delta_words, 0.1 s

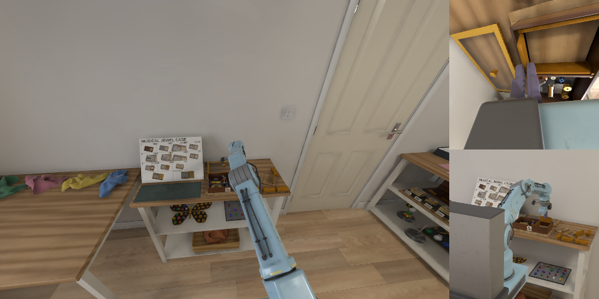R 81 636 794, 5 97 23, 10 22 -97, 5. Base. Camera 1534, 0 52 85, 100 0 0

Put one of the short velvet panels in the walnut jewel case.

R down 5 close 5 B500500500
